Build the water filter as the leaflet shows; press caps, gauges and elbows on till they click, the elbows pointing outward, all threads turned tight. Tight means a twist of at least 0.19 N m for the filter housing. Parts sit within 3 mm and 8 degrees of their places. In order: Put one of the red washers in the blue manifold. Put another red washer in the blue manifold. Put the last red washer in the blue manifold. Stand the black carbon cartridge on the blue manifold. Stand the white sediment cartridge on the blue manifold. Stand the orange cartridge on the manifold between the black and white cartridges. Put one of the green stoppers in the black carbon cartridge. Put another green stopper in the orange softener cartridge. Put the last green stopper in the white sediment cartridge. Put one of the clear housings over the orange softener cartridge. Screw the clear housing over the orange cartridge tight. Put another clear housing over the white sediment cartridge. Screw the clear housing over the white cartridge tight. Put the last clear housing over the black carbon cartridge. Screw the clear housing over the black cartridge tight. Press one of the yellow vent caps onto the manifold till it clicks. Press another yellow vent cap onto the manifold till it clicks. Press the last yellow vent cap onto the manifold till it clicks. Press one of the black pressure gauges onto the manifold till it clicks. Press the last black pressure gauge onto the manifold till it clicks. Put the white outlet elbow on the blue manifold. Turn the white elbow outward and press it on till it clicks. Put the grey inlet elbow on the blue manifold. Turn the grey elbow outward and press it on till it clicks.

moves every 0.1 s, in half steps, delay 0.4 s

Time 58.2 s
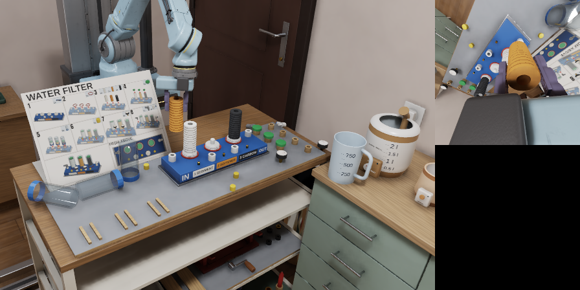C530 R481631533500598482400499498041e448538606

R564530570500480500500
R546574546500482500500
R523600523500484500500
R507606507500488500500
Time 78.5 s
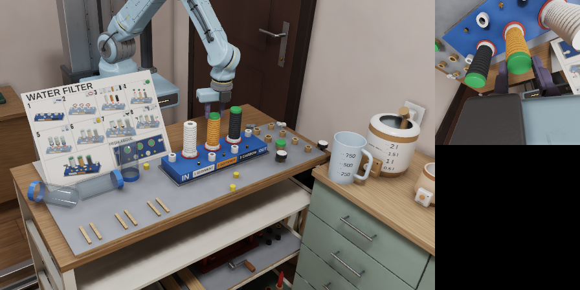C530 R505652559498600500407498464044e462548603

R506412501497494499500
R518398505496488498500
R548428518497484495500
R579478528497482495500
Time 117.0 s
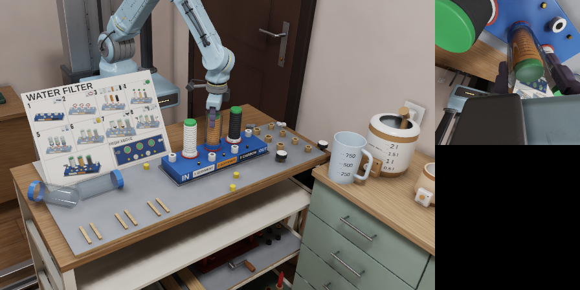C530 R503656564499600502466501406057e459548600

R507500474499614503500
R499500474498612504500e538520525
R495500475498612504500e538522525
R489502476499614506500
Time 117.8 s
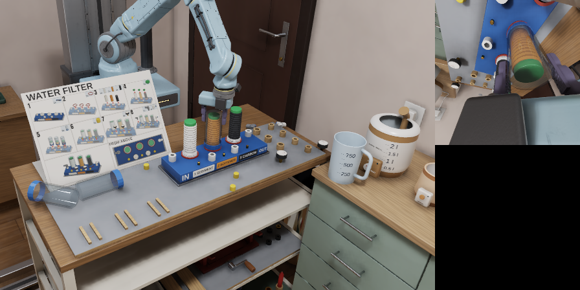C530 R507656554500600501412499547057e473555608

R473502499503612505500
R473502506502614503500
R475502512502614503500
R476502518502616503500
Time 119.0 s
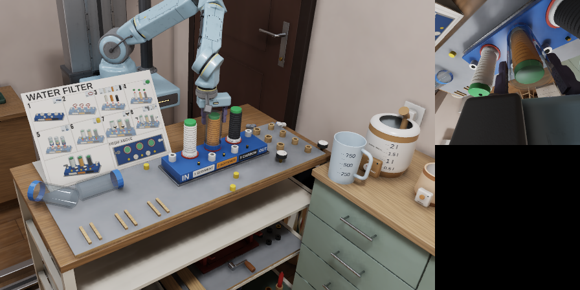C530 R494656557499600501599501512058e492569630

hold
R500500500500502500490
R501500502498506501500
R499500503498512501500
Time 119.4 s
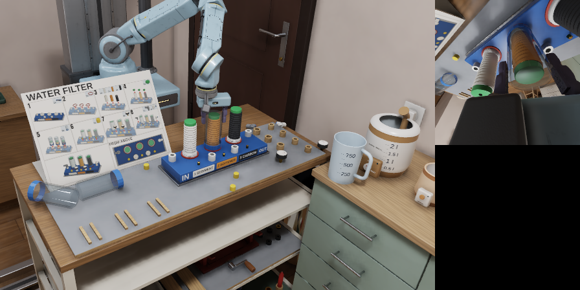C530 R494656556499600501597500523057e490567628

R499500506498518501500
hold
hold
hold
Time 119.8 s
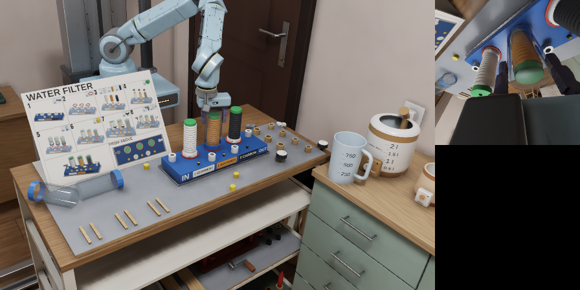C530 R494656556499600501597501523057e490567628

R500500500500502500511
R501500497500498500500
R498498497
R495494496500498500500
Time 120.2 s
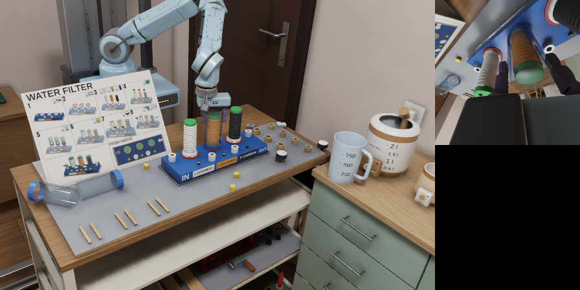C530 R494656556499600500598501519057e491568629

R494472499
R496448498
R489424491500496500500
R475416481500492500500
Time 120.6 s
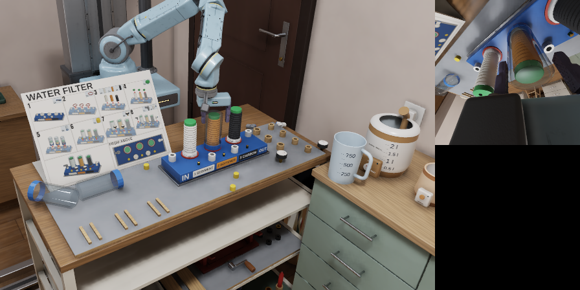C530 R494656556499600500598501520068e490567628

R446442459500486500500
R423480439500480500500
R412510427501476502500
R410524428500474500500
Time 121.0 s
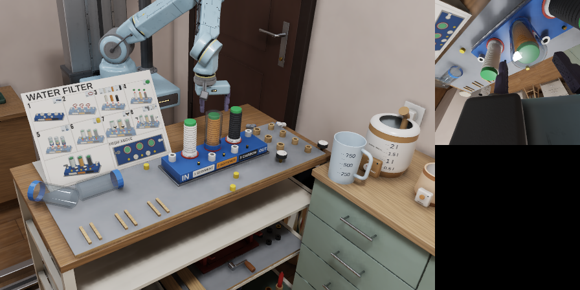C530 R491641554500600500597500523068e484558629

R413532428500472500500
R414534430500470500500
R414534430500468500500
R411534429500468500500
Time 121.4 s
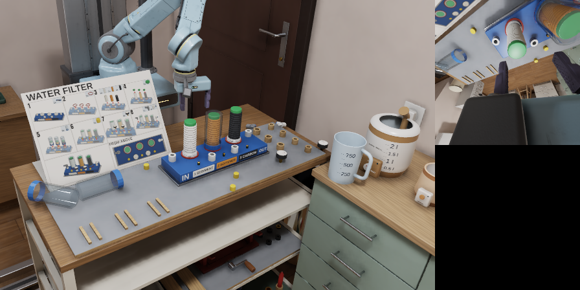C530 R472641539499600500592500540068e476555613

R413532431500468500500
R413532431498466501500
R414532430498466501500
R414532430500466500500
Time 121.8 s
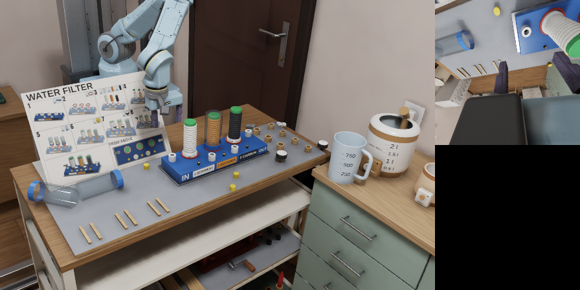C530 R454648524499600501580500560068e468558595

R413534431500466500500
R413534431500468500500
R413532431500470500500
R414532430500472500500
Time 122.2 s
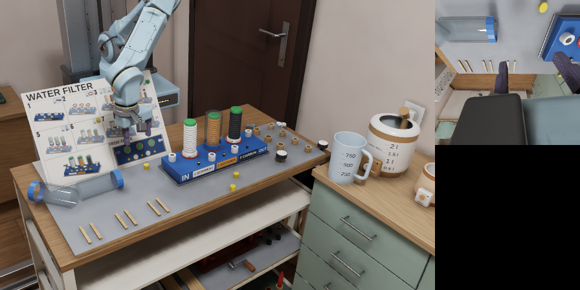C530 R435656509499600501561500579068e455564577

R414532430500472500500
R414534430498474501500
R415532434497480499500
R428528443499484498500
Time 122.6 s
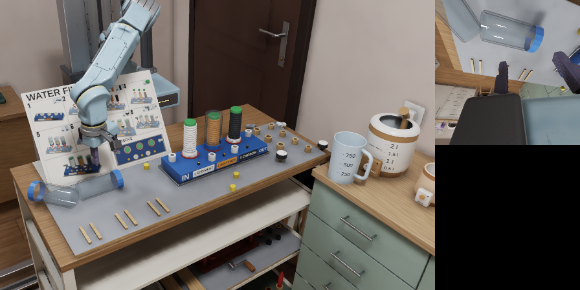C530 R415663494499600501541499591068e440573561

R445520458500488500500
R463514470498492501500
R483506485
R495502496500500500500
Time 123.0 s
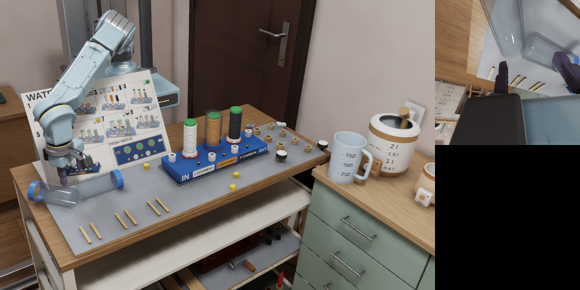C530 R398670480499600501525499597068e423587550

hold
hold
hold
hold
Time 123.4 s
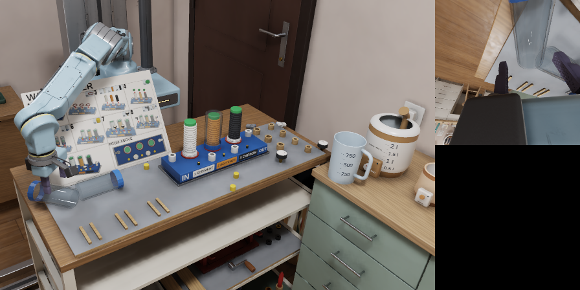C530 R392672476499600501522500598068e418592548

hold
R494516509499502498500
R487532516
R487550516499502498500
R492560510499502498500
R497556509
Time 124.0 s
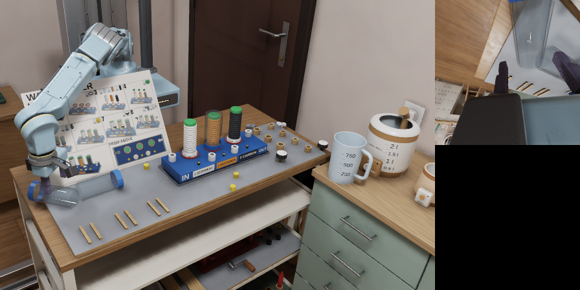C530 R392673476499600500522500597068e418591548

R499536510500500500460
R502518506500500500460
R501506502500500500460
R500500500500500500490
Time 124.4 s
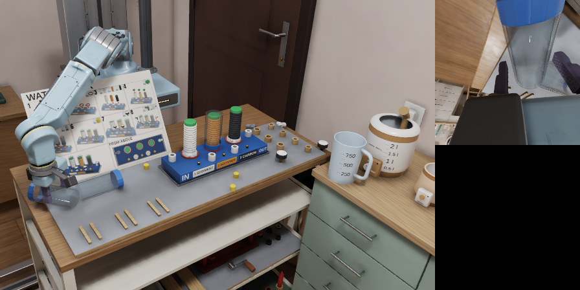C530 R390684479500600500524500597068e417595547

R500500500500500500490
R499500498500500500490
R499496498
R500476500
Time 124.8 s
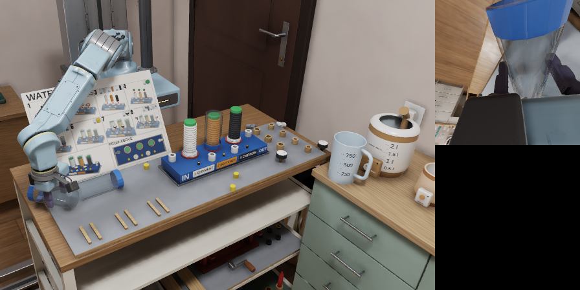C530 R390687480500600500524500597057e418596547

R502448503
R507418507502498496500
R519406511504496492500
R548416528512490485500
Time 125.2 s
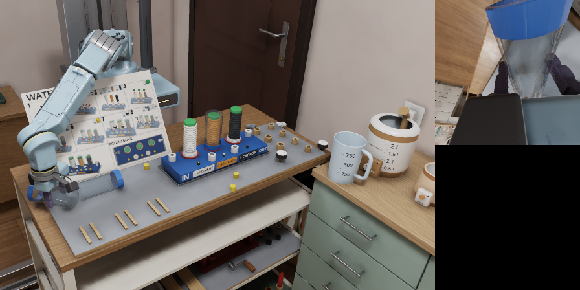C530 R390685480500600500524500597057e418595547

R577434547516484477500
R590450555517482472500
R594456557519480468500
R594460557520478462500
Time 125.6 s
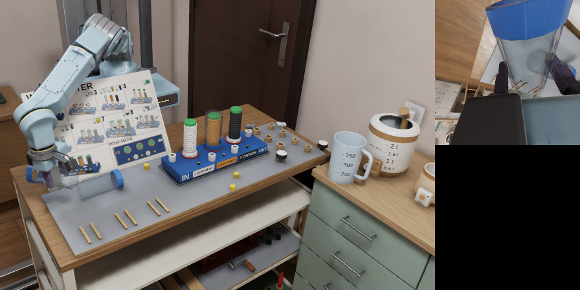C530 R395667483506600504520495598057e418582551

R594460557521476459500
R590460555518476459500
R589462553519478456500
R589460553516478453500
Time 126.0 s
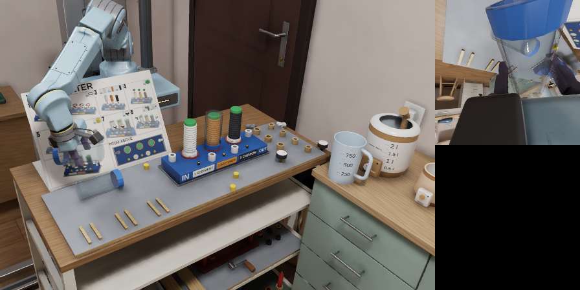C530 R415657495528594519503479598057e420572557

R586460553514480452500
R586458553514482452500
R585460551513482451500
R585458551511484449500
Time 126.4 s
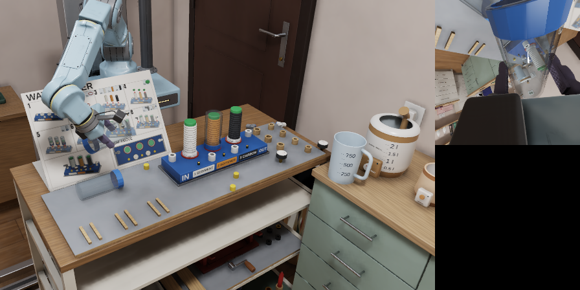C530 R435648507551578537478471593057e417568559

R585456551510488450500
R589456553511490452500
R588456552509490453500
R588456552508492454500
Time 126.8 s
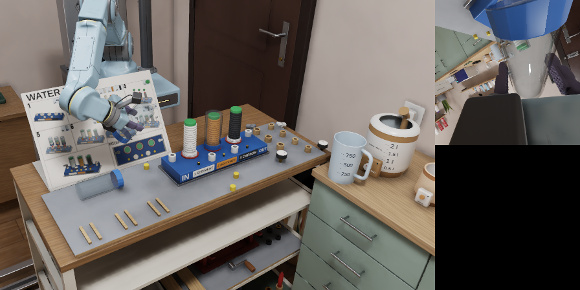C530 R453639518569552550457475587057e415566560

R589456553507496457500
R585468551504498463500
R576484545503498469500
R556504532503498479500
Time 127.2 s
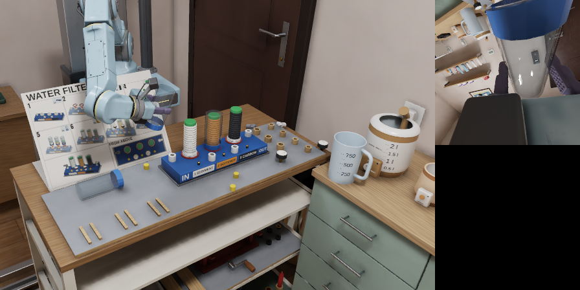C530 R473630530579522557444487582057e416565561

R528518517502500489500
R510516508
hold
hold
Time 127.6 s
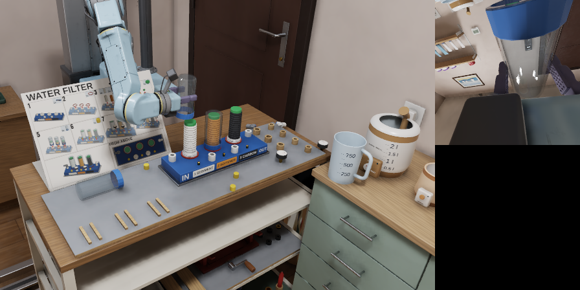C530 R489626539581503559441499581057e420567560

hold
hold
R500500500
hold
hold
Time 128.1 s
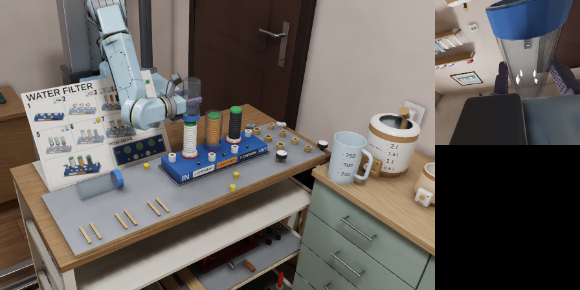C530 R490628540581501559441499581057e421568559

R500520500503500498500
R500544500
R500568500503500498500
R500582500
R500588500
R500586500
R501564502
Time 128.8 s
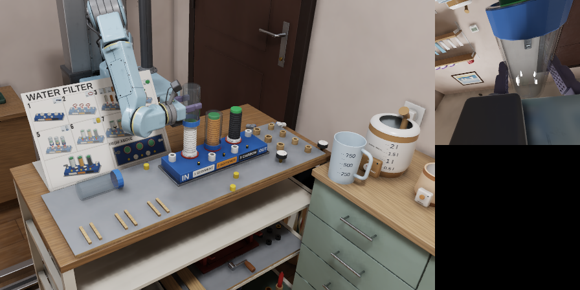C530 R490637540581499559441499581057e421575556

R500544500
R500520500
hold
hold
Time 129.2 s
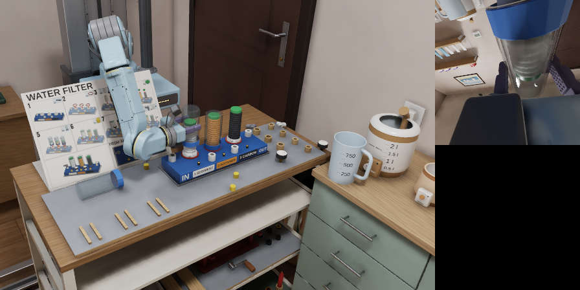C530 R490654540581498559441499581057e423588550

hold
R500500500
hold
hold
R500500500
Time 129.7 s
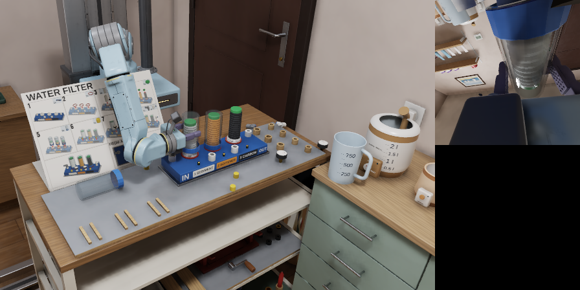C530 R490657540581499559441499581057e423590549

R498504501
R497506499499500503500
R497508499
R500508500
R500510500
R500508500
R500500500
hold
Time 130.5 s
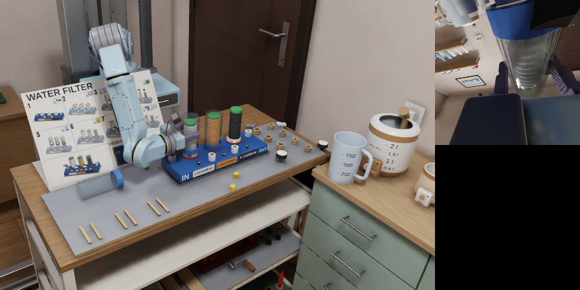C530 R490659540581500559441498581057e423591549

hold
hold
hold
hold
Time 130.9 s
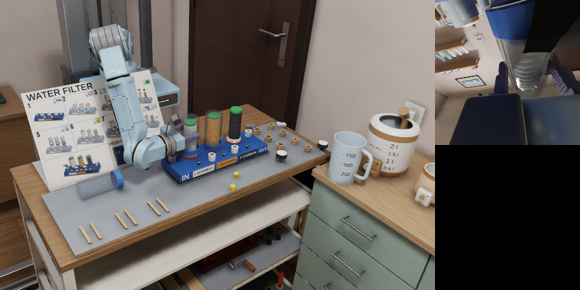C530 R490659540581500559441498581057e423591549

R500500500500500500515
hold
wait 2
R502498499498500504500
R504496495490500514500
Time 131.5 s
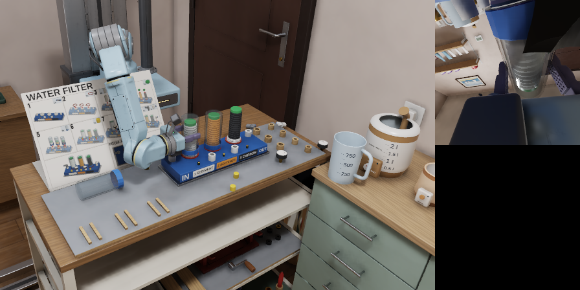C530 R490659540581500559441498581064e423591549

R506492494482500524500
R506488494475500534500
R504486495469500543500
R502484499466500547500
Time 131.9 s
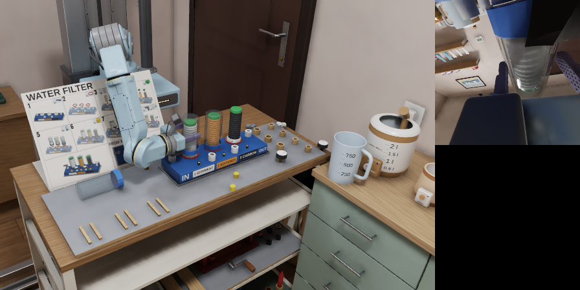C530 R490659540581505559441498581072e425589550

R500486500466500547500
R499490498465498548500
R498496497465498548500
R498502497466500547500
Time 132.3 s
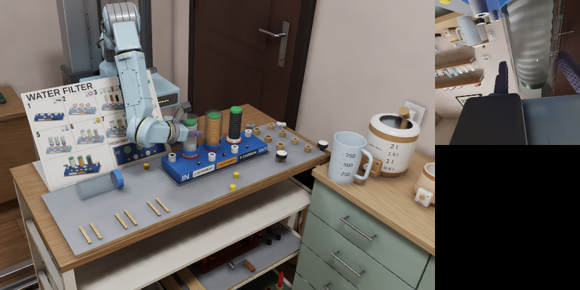C530 R491656539574541554441498581072e434572560

R496504498466500547500
R496504498465500548500
R496504498465500548500
R496504498466500547500
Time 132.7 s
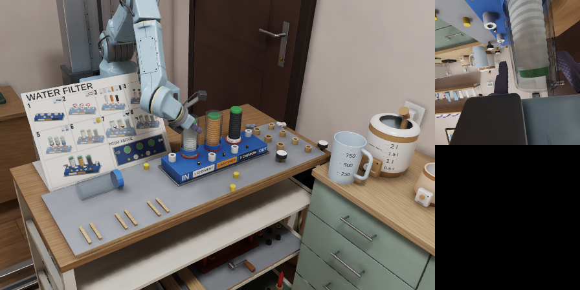C530 R490655538552576539441499581072e446559575

R495504496468500546500
R496504498472500541500
R500502500477492530500
R505502504488470515500
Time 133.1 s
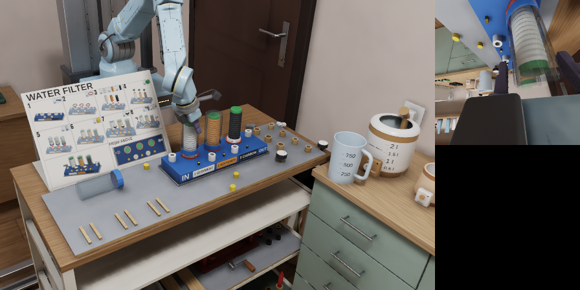C530 R489655537522596517441499581072e459555590

R511502512496444505500
R515502519500416500500
R515500529500400500500
R510500532500394500500
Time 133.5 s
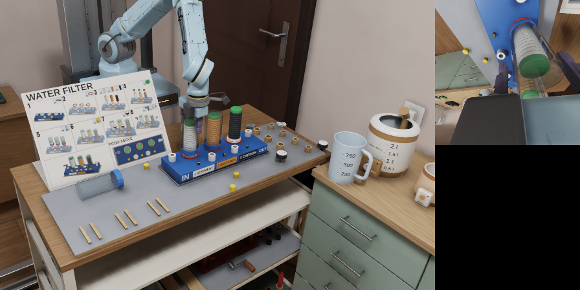C530 R489655538500600501434499575072e468555599

R503500534500392500500
R497500531500394500500
R490500531500396500500
R483500528502394499500
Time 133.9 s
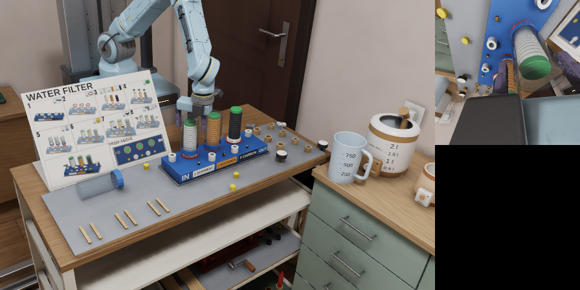C530 R492656543499600501401499513072e463552598

R477498523502394499500
R473500518500392500500
R471500515499392498500
R467500508500392500500
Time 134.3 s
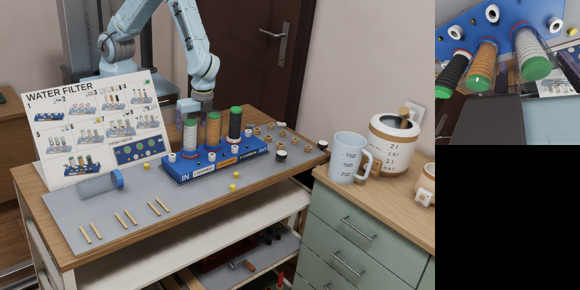C530 R490656550499600501422500437072e455547596

R466500499500392500500
R469500494502394499500
R468500488502392499500
R471500481500394500500
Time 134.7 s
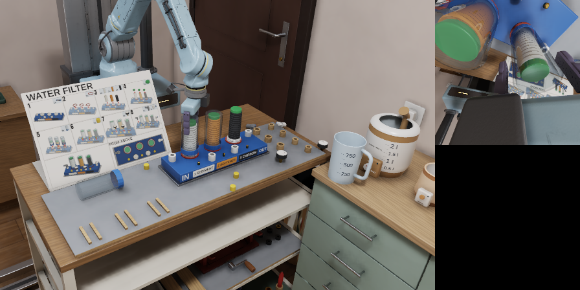C530 R483656553499600501494501400072e445544592

R477500477500394500500
R484500472500392500500
R490500471501398497500
R500500476502416499500e480516475
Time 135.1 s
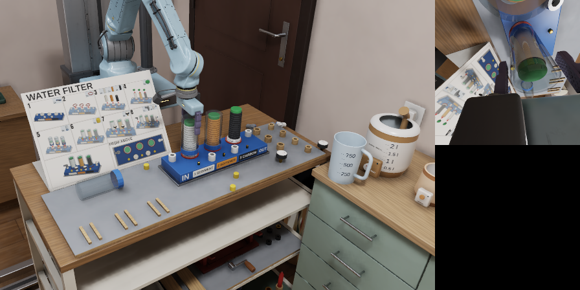C530 R477656550499600501568501426072e435544586

R508500483500440500482
R509500492500470500500
hold
hold
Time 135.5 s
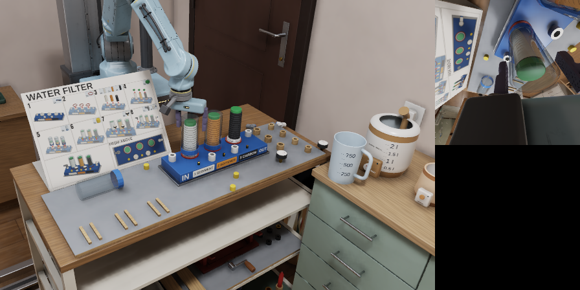C530 R475656545499600501600501491072e428547579

R504500499500502500494
hold
R503500501500508500500
R504500507500530500500
